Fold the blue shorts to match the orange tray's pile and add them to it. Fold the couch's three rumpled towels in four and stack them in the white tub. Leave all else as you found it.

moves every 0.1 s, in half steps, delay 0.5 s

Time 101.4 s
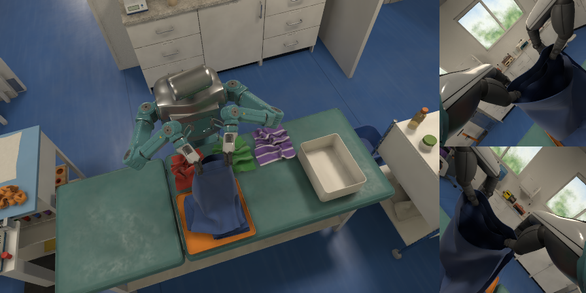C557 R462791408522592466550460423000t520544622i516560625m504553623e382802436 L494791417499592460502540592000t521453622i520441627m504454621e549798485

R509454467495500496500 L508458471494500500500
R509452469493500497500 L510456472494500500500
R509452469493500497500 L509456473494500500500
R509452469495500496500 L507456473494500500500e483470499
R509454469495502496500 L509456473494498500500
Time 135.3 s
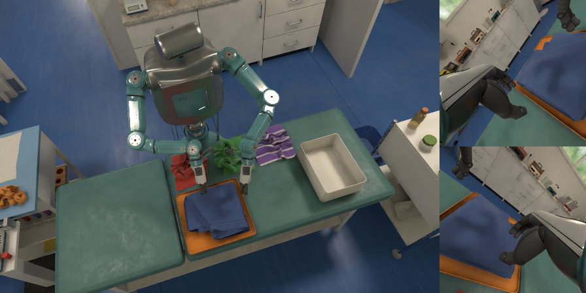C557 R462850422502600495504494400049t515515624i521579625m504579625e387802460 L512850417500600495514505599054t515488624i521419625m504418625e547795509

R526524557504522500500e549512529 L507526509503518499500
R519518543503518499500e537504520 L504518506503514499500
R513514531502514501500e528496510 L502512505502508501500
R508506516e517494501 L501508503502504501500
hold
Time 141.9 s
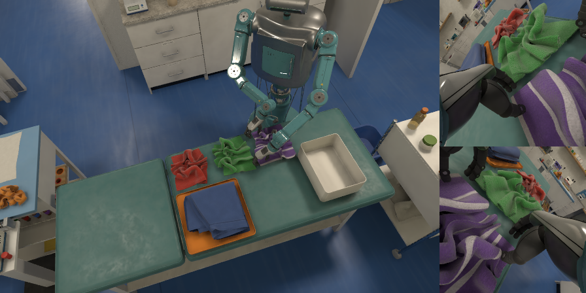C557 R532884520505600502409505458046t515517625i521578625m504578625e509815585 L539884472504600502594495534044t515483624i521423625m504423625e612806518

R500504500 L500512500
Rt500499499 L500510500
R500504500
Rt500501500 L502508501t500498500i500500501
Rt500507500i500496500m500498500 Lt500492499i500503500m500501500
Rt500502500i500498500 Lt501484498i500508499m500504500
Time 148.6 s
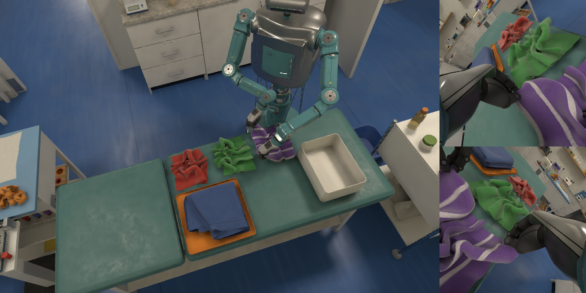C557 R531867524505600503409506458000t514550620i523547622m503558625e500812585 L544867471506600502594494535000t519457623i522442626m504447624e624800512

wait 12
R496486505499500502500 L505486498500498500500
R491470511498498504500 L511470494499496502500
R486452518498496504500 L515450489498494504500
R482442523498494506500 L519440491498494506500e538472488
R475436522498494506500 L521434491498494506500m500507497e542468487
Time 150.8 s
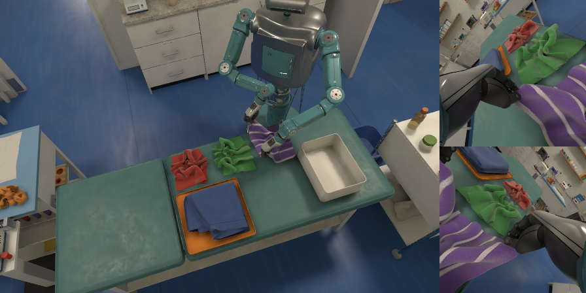C557 R527855528501600501411502455000t514550620i523547622m503558625e493808587 L547856468502600500592498539000t519457623i522442626m504447624e632794510

R467440506498492506500e459420500 L513442499498490506500
R466444503498488506500e461416505 L512444503498488504500
R464444502498486504500e460414512 L511446505498484504500
R462444502498484504500e462410519 L510444506497482503500
R461446501498482504500e462422529 L509446510496480505500
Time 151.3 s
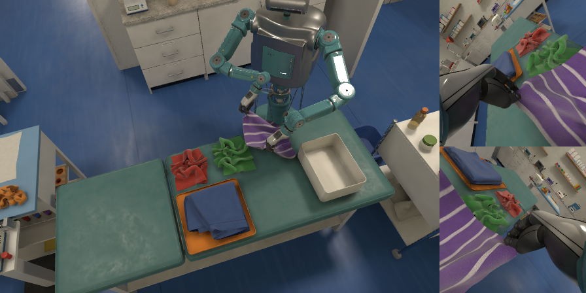C557 R520839533497600498414497450000t514550620i523547622m503558625e480791585 L552839467497600498589503545000t518457623i522442626m503448624e641788508

R460446498497482503500e462442538 L508444512496480505500
R457446499497482503500e462460545 L509448515497482503500
R453446498497482503500e462466549 L508450516497482503500t501473486
R451448497496484505500 L507448520497480503500
R449450498496484505500 L506448522497480503500
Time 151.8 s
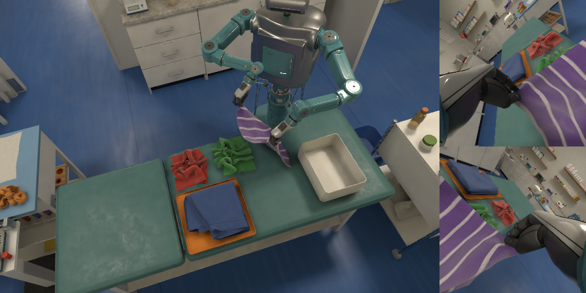C557 R511826533494600495420492441000t514550620i523547622m503558625e472773588 L555826468494600496583507556000t518457623i522442626m503447624e646784508

R449452498497482503500 L505450524497480503500
R445452497497482503500 L504452526496482505500
R442452498496482505500 L504454528496482505500
R442454498496484505500 L503456529497480503500
R449460498497486503500 L501462529499482502500
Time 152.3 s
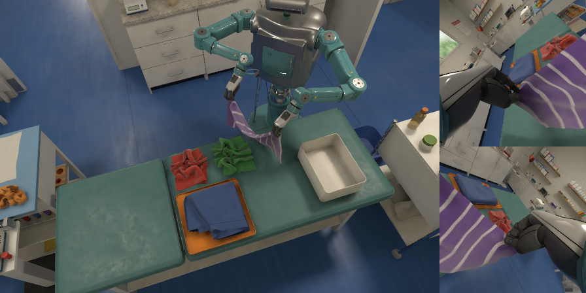C557 R498810533491599490432487428000t514550620i523547622m503558625e461760602 L557810472492599490570513570000t518456623i522442626m503447624e649778508

R454466496497486503500 L501468524499486502500
R465474496497490503500 L500476520497490501500
R475484498497494501500 L498482514497492501500
R487492499 L499490508
R496496500500498500500
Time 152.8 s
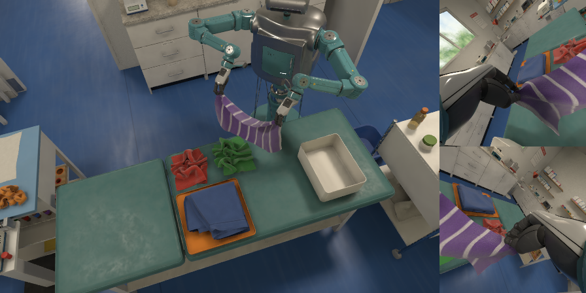C557 R484798532490598486444482419000t514550620i523547622m503558625e455757617 L558798479490598485556518581000t517456623i522442626m503447624e647775507

hold
hold
hold
hold
hold
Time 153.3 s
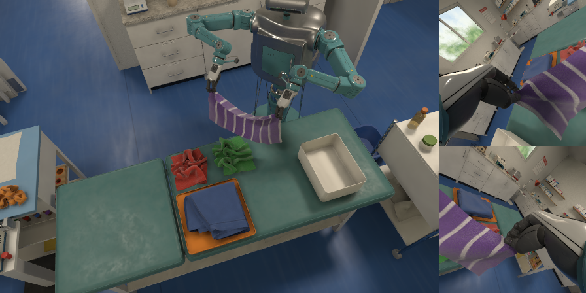C557 R477793531490598483450480416000t514550620i523547622m503558625e453757622 L558793483490598483550520585000t517456623i522442626m503447624e645773506

hold
hold
hold
hold
hold
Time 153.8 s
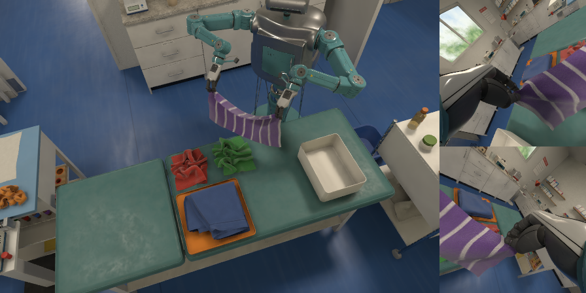C557 R477793531489598483450480416000t514550620i523547622m503558625e453757622 L558793483490598483550520585000t517456623i522442626m503447624e645773506

hold
hold
hold
hold
hold
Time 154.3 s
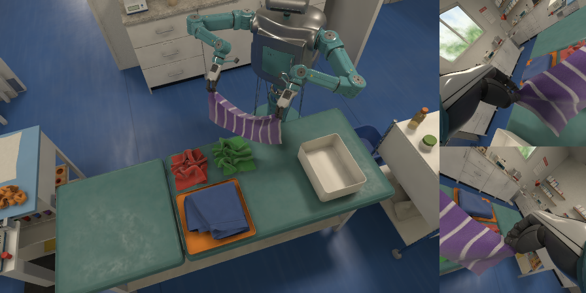C557 R477793531489598483450480416000t514550620i523547622m503558625e453757622 L558793483490598483550520585000t517456623i522442626m503447624e645773506

R503502508 L506500507
R506502518 L512502514
R508502527503500499500 L519502523503500499500
R511502535 L525502528e524492506
R512502538503500497500 L528502531503500499500
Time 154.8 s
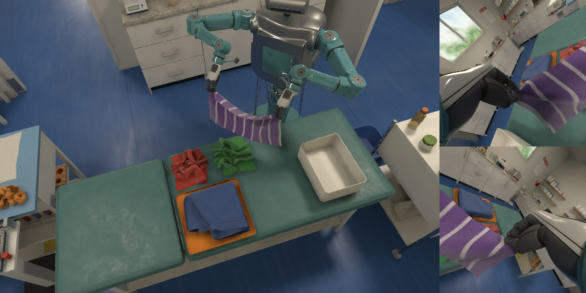C557 R477793531489598483450480416000t514550620i523547622m503558625e453757622 L558793483490598483550520585000t517456623i523442626m503447624e645773506

R513502540 L527502533503500499500
R513504540503500497500 L527502533503500497500
R512504538 L526504531503500497500
R512502533503500499500 L523502527503500499500
R510502528503500499500 L520502524503500499500
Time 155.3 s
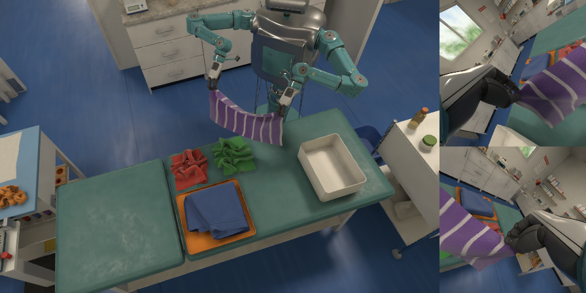C557 R479793538490598484450481415000t514550620i523547622m503558625e452757626 L563794488491598484550518585000t517456623i523442626m503447624e650772508

R509502521503500499500 L516500520
R505502515 L510500513
R501500509 L506500507
hold
hold
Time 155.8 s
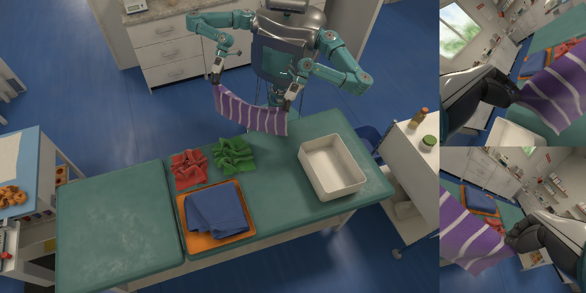C557 R482794547492599486450484415000t514550620i523547622m503558625e451758632 L569794496492599486550516585000t517456623i522442626m503447624e655772509

hold
hold
B500499501
B498497507
R500500500 B495493518
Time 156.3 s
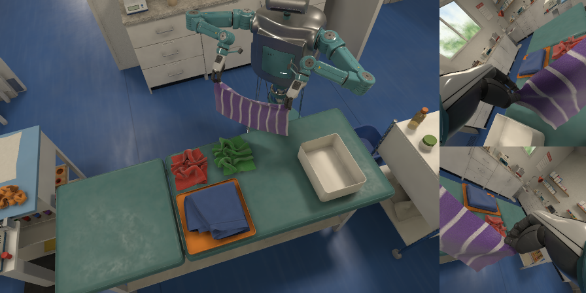C557 R483794550492599487450485415000t514550620i523547622m503558625e451758633 L571794499492599487550515585000t517456623i522442626m503447624e656772509

B491488529
B488483540
B485479549
B483475557
B481472564
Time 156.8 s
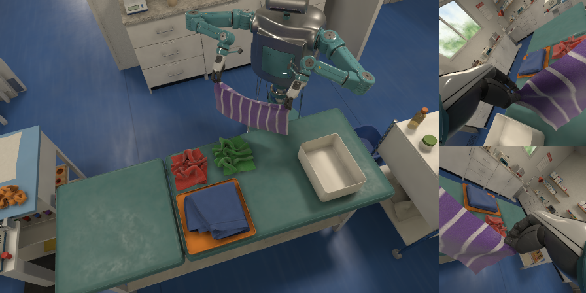C557 R484795549492599487451485414000t514550620i523547622m503558625e450758631 L573795499492599487549515586000t517456623i523442626m503447624e658772513

Li497523489 B480470570
B479468574
B479467577
B478467577
B478467576
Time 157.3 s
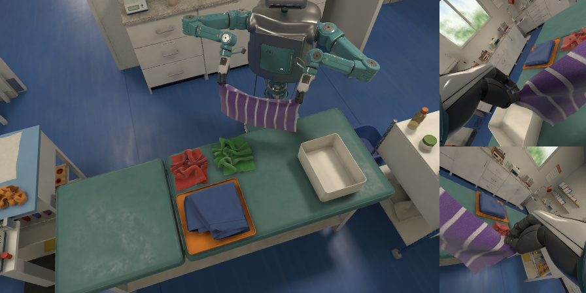C557 R493794544495599486467485407000t514550620i523547622m503558625e445758617 L589794511495599486533515593000t517456623i523442626m503447624e672772542

B479468574
B481470570
B482473564
B483476557
B486480548
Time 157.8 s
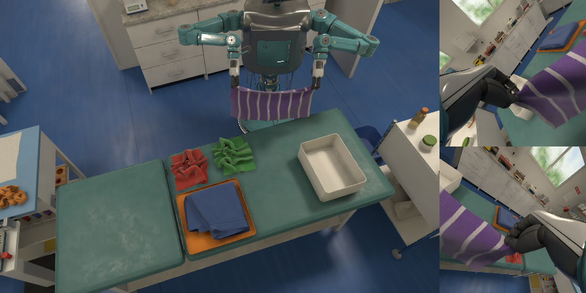C557 R509794539499599485496485401000t514550620i523547622m503558625e442758595 L611794535499599485505515599000t516456623i521442626m503447624e681772589

B489484539
B491488529
B494493518
B498497507
hold
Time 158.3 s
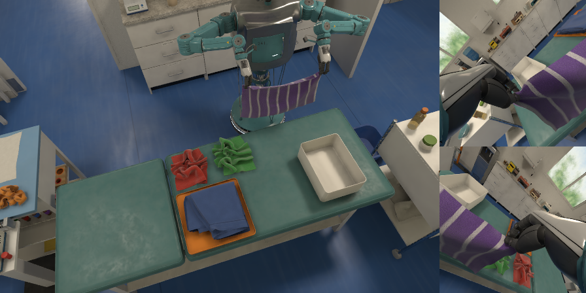C557 R524794539503599485520485403000t514551620i523547622m503558625e445758578 L624794560503599485480516597000t516456623i521442626m503447624e679772627

hold
hold
hold
L500500500
hold
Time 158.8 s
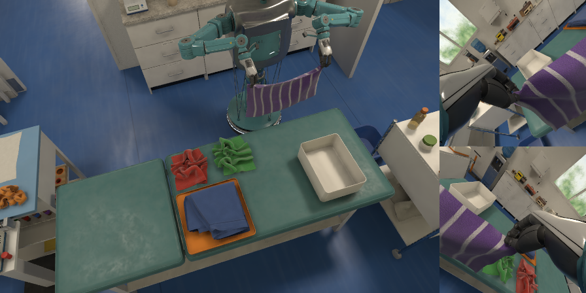C557 R528794540504599485527485405000t514551620i523547622m503558625e446758573 L626794568504599485473516595000t515456623i521442626m503447624e677772637

hold
hold
hold
hold
hold
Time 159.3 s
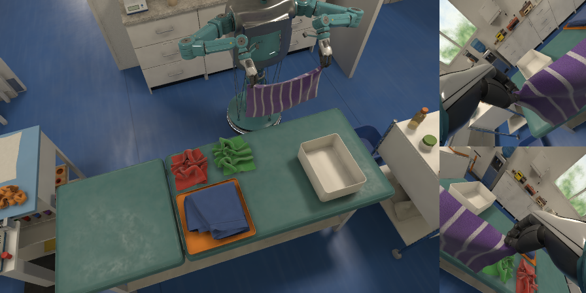C557 R528794539504599485527485405000t514551620i523547622m503558625e446758573 L626794568504599485473515595000t515456623i521442626m503447624e677772637

hold
hold
R500510504 L500510504
R499520508502500501500 L501524509502500501500
R499534513 L501538513
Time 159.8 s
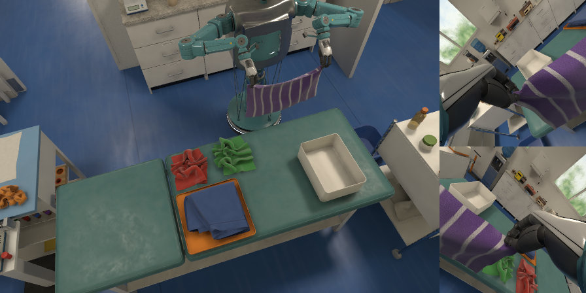C557 R528794540504599485527485405000t514551620i523547622m503558625e446758573 L626794568504599485473515595000t515456623i521442626m503447624e677772637

R498542514504500502500 L502548516504500502500
R499548513504500502500 L503554514
R500550511504500500500 L502554512504500502500
R501550507504500500500 L503554508504500502500
R500550504504500502500 L503554503504498502500
